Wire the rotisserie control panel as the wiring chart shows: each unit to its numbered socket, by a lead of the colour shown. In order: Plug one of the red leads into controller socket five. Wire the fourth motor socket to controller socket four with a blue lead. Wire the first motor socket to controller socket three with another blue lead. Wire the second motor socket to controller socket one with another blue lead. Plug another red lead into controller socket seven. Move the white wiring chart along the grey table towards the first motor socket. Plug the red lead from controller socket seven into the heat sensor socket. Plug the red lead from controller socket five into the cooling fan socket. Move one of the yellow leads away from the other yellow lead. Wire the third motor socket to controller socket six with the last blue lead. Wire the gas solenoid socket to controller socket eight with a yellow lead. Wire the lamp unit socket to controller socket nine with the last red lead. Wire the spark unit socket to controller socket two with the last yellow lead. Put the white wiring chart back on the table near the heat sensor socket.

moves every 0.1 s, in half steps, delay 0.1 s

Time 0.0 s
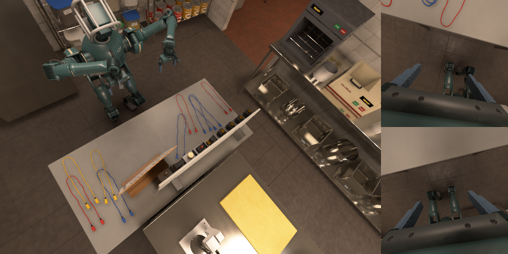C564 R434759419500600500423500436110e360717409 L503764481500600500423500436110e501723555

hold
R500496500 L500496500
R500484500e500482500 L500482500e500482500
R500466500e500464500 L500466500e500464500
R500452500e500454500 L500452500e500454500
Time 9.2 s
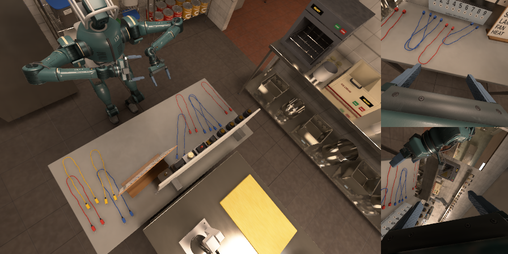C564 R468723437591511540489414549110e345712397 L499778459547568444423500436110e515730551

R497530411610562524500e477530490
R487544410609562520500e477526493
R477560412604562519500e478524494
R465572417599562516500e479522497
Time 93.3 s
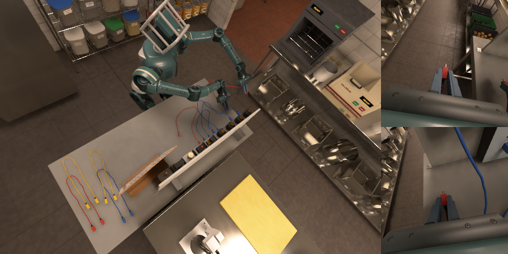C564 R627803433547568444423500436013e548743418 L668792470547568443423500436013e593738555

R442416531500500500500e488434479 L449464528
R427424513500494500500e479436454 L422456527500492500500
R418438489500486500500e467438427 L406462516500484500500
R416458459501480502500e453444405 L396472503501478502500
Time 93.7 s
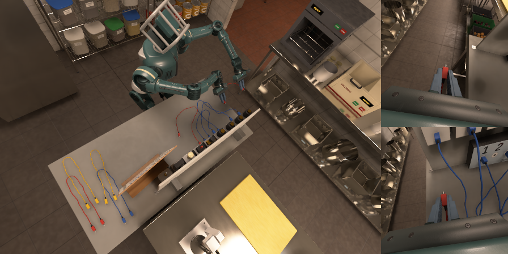C564 R614787438549568445426500433013e545729412 L656785475549568445425500433013e589732564

R416474441501478502500 L394478498501474502500
R415482433500476500500 L392480494500472500500
R416484431500476500500 L393478492500470500500e498480495
R416484431498476501500 L394478493500470500500
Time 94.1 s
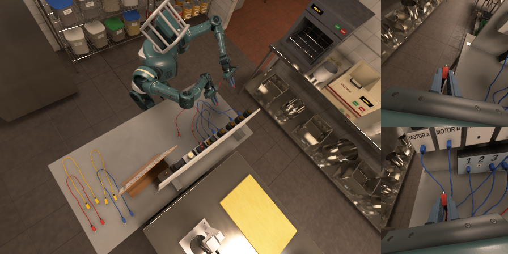C564 R594780424559568456440501420013e529719385 L630780475559568457441500419013e585726570

R416484431498476501500e397484404 L396480493500472500500
R418486430500474500500e379490408 L407484494500476500500
R424486429501476502500 L428488496500480500500
R456490432501484502500 L459494497
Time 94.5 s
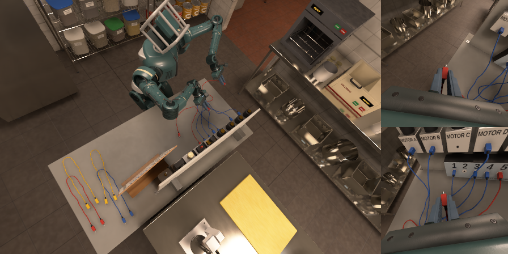C564 R579777411565568466454500411013e512716370 L612777474566568467455500411013e586722565

R490496439
R504500461 L500502500501498502500
hold
R501500497499500498500
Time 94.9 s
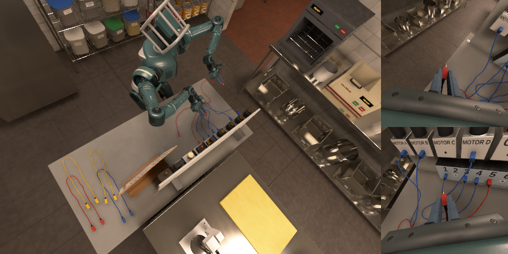C564 R576776401566569470458500409013e495720360 L609776474567568470459500409013e587720562

hold
hold
hold
B500499500
B497496499
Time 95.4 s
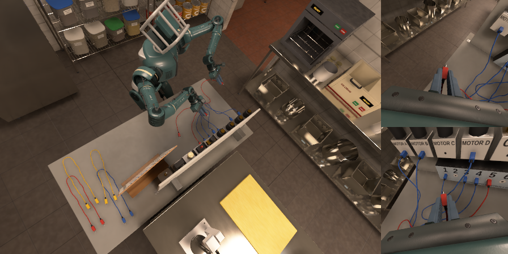C564 R576776401567568470458501409013e494720360 L609776474567568470459500409013e587720561

B492489498
B487482498
B483476497
B480471496
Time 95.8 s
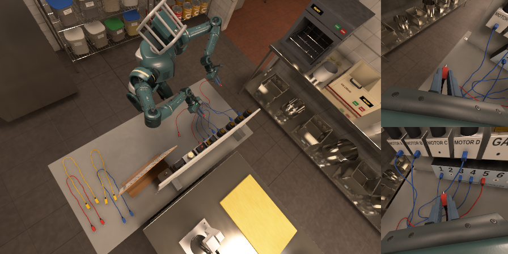C564 R568776396566568469458500409013e487720355 L602777469566568470458500409013e580720557

B477467496
B476466496
B476466496
B477468495
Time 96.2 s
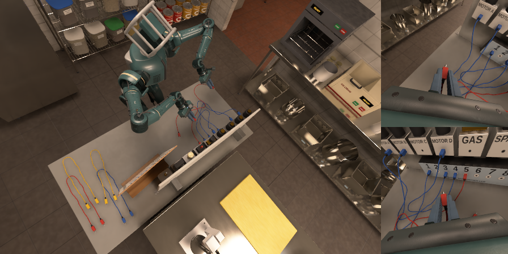C564 R554776387566568469457501410013e474720349 L588776459566568469457500410013e570720549

B480471496
B483476497
B488482498
B492489498
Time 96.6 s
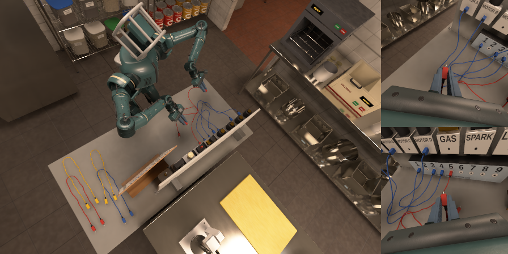C564 R539776379566568468456501410013e457720340 L575776450566568468456500410013e555720539

B497495498
B500496490
B501491476
L499500498 B500483460
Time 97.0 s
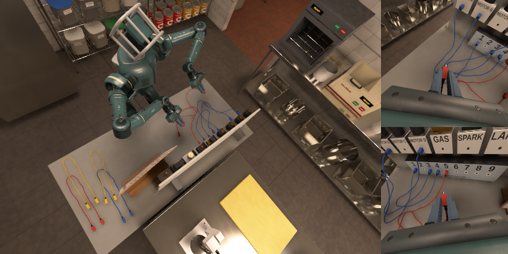C564 R536776376565568466454500411013e454720339 L573777447565568467454500411013e555720537

B500476446
B500471436
B499469431
B499469429
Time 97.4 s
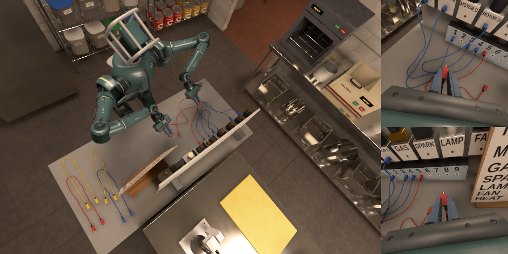C564 R512777350557568455438501422013e423720329 L561777413557568455438500421013e560720503

B499471432
B500474439
B500478449
B500484463
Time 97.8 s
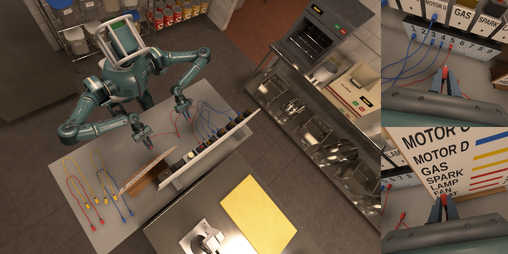C564 R486776332549568446426501433013e398720327 L546776386549568446426500433013e560720478

B500491479
hold
hold
hold
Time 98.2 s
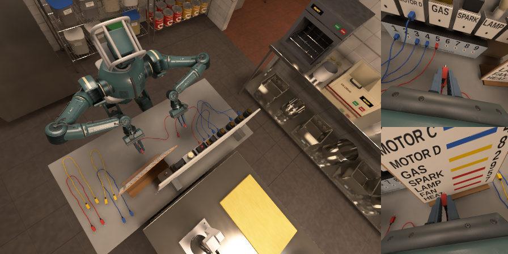C564 R477776327546568443422501437013e386720327 L540776377546568443422500437013e559720466

hold
hold
hold
L500524482
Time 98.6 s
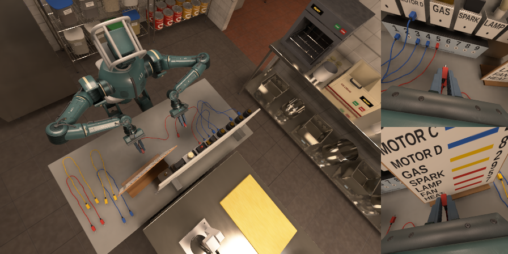C564 R478776327546568443422501437013e387720327 L540776378546568443422500437013e559720466

L499550463
L498572449
L497578443e497534431
L500580440e491538428
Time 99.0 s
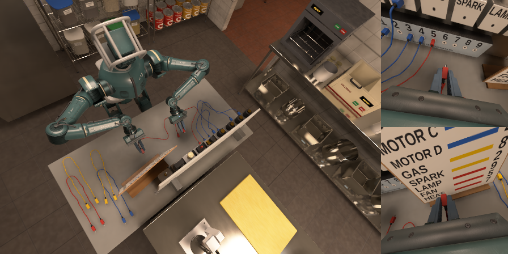C564 R477776327546568443422500437013e386720327 L540788370546569444423500437013e559724457

L506574435e487542430
L521554424e485534439
L534532420e485522452
L538514428e485514462
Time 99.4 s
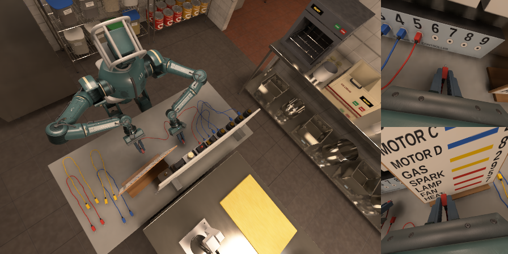C564 R477776327546568443422500437013e386720327 L542801354547568444423501437013e557732443

L533502444
L518496468
hold
L501498498
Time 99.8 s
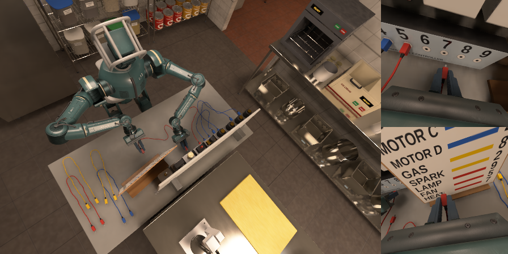C564 R477776327546568443422500437013e386720327 L548802345546568444422500437013e554734437

hold
hold
L513496497
L523490493
L527490489
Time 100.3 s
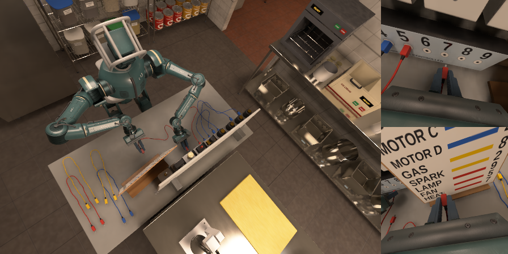C564 R477776327546568443422501437013e386720327 L549802344546568443423500437013e554734437

L523492488
L519496487
L515498484
L514500483
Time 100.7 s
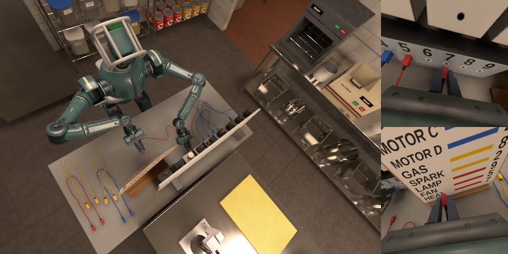C564 R477776327546568443422501437013e386720327 L554800341546568443422500437013e554734437

L517500483
L519500480e493498487
L522502476
hold
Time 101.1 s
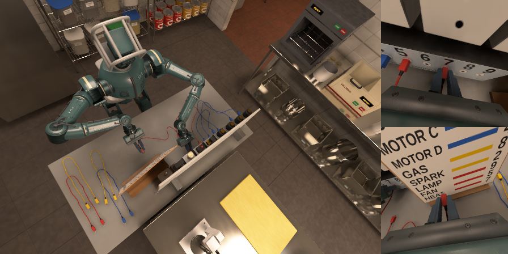C564 R477776328546568443422501437013e386720327 L555800339546569444422500437013e553734435

L518500484
hold
hold
L509500492
L502500501
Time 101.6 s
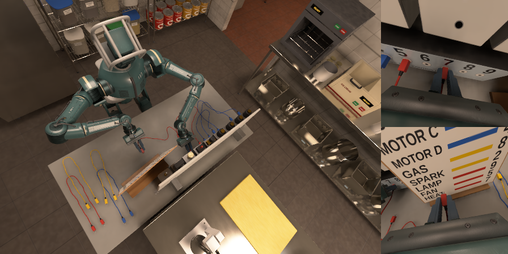C564 R477776328546568443422501437013e386720327 L555800339545570444422500437013e553734435

L500500503
hold
hold
hold
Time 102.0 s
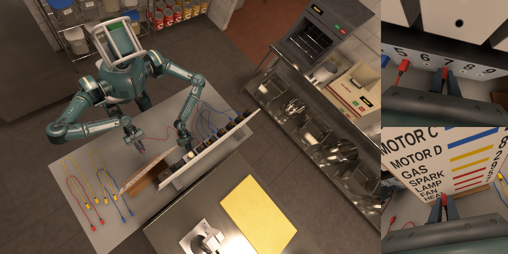C564 R477776327546568443422501437013e386720327 L555800339546568443422500437013e554734436

hold
hold
L500500503500498500511
hold
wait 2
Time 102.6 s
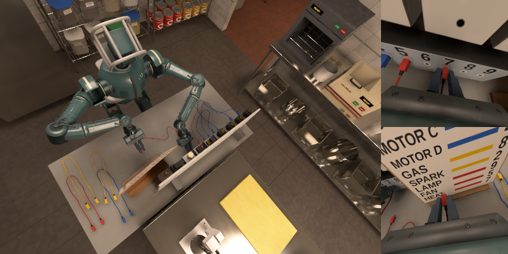C564 R477776327546568443422501437013e386720327 L556800340546568444423500436022e554734436

R505512509 L490498510
R518532525 L473494530
R528550541 L460490550e510484526
R537562553 L454486560e509480528
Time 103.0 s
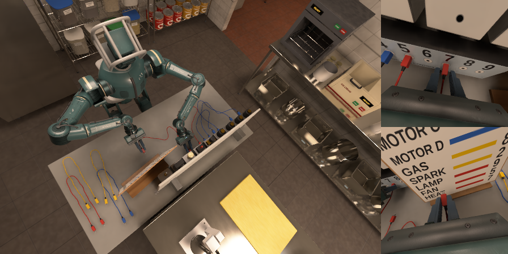C564 R479779330546568443422501437013e390721326 L553800343547568444423500436024e555734438

R539570557 L456476567e513478539
R540572558500498500500 L464464573e513474547
R535570549 L468454577e511468553
R526566531 L468450580e509470556
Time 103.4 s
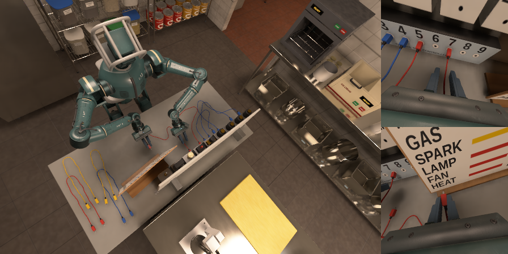C564 R487794341546568443422500437013e411727325 L544795357547568443423500436024e557729446

R516558515 L472456573e507474555
R507550503 L478462559e503478544
R504542498 L486476540
R501536498
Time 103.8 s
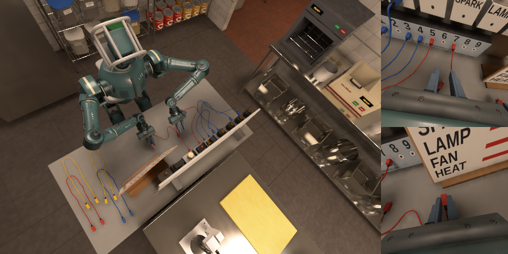C564 R491806346547568443423500437013e421735326 L538785372546568443423500436024e559723457

R501532498 L500498503
R500530500
R500522500e510506503 L500500500
R500510500e504500501
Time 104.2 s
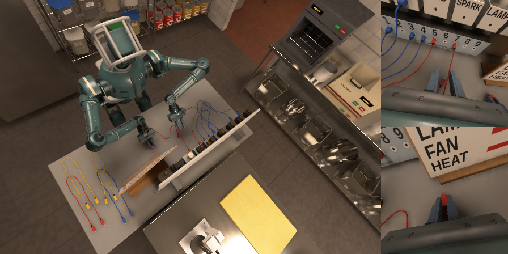C564 R491813345547568443423500437013e422741326 L537784374547568444423500436024e559723459

hold
hold
hold
R498502499500500503511
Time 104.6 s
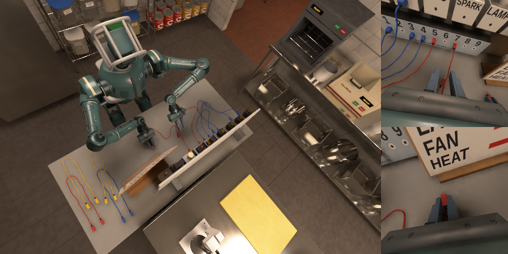C564 R491815345547568443423500436013e423741326 L537784374547568444423500436024e559723459

hold
hold
hold
R497488500
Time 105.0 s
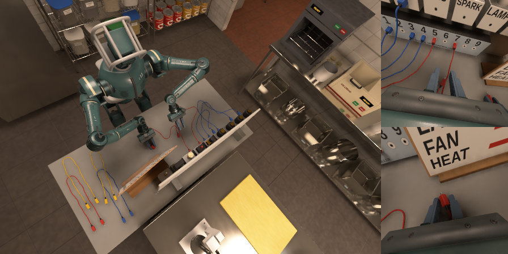C564 R491815345546568443423500436024e423740326 L537784374547568444423500436024e559723459

R495466503
R492448504
R486442499e474458497
R475442480e453454495
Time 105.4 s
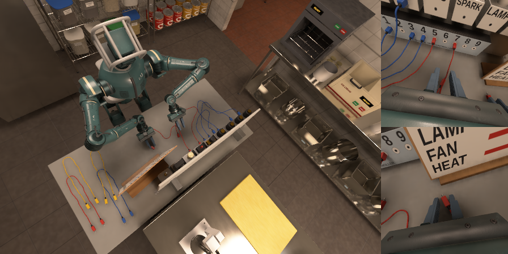C564 R490809346546568443423500436024e421737326 L537784374547568444423500436024e559723459

R464444458e424458489
R454450442e402466490
R451452437500502500500e396470495
R451454437e392476503
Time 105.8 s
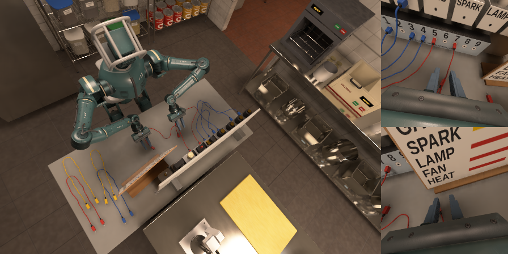C564 R483797338546568443423500437024e406728324 L537784374547568444423500436024e559722459

R451452437
R456456443
R464464453
R477478468
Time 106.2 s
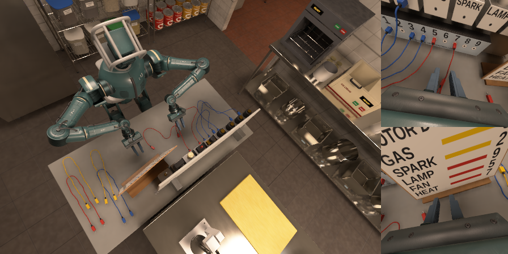C564 R473787325546569443422500437024e383725326 L537784374547568444423500436024e559723459

R490490487
hold
hold
hold
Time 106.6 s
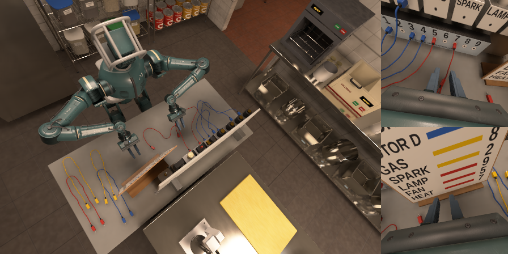C564 R470784321546569443422500437024e377725327 L537784374547568444423500436024e559723459

hold
hold
R501502498
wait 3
R502496501 L500496500
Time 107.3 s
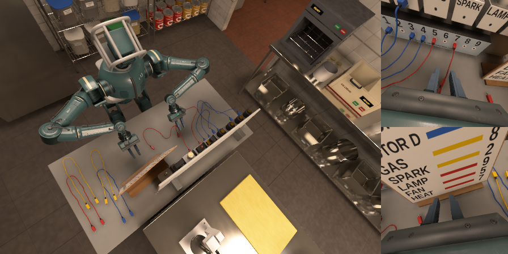C564 R470784321546569443422500437024e377725327 L537784374547568444423500436024e559723459

R502486501e502480501 L500486500e500486500
R500472500e502466501 L500472500e500470500
R499458502e500458500 L500458500e500460500
R499450502e499454502 L500450500e499454502
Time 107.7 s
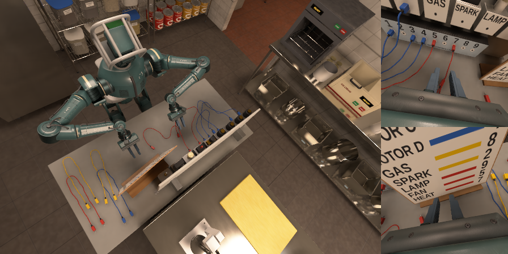C564 R470780321546568443422500437024e377721327 L537780374547568444423500436024e559720459

R500450500e499454502 L500450500e499454502
R500452500e499456502 L500452500e499456502
R501460498e500460500 L500460500e500460500
R500462500e500462500 L500462500e500462500
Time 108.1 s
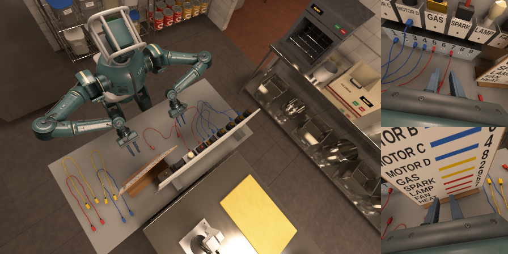C564 R470769321546569443422500437024e377712328 L537769374547568444423500436024e559710459

R500462500e500462500 L500462500e500462500
R500460500e500460500 L500462500e500462500
R500462500e501462498 L500462500e501462498
R500460500e501458498 L500460500e501458498
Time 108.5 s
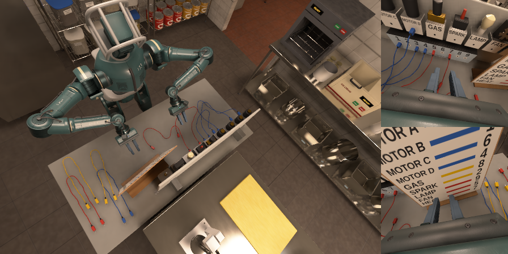C564 R470761321546569443422500437024e377703328 L537761374547568444423500436024e559702459

R500458500e500456500 L500458500e500456500
R500464500e500460500 L500464500e500460497
R500476500e504468498 L500476500e501468496
L500490500
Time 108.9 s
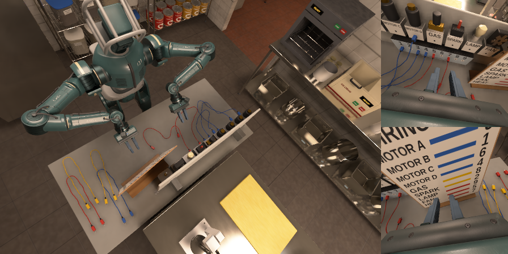C564 R470753321546569443422500437024e377695328 L537753374547568444423500436024e559693459

hold
R500500500
hold
hold
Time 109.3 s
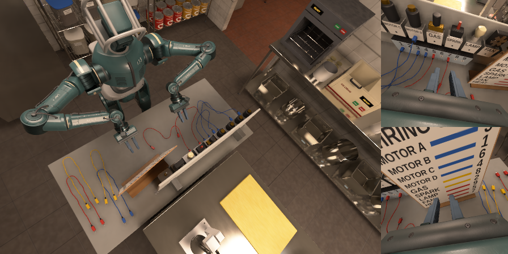C564 R470752321546569443422500437024e378693327 L537752374547568444423500436024e559691458

R492530509 L505476497502510501522
R483564517 L510452490505520504500
R477588525 L514436489506528508500
R477596528e507570485 L516430487508532509500
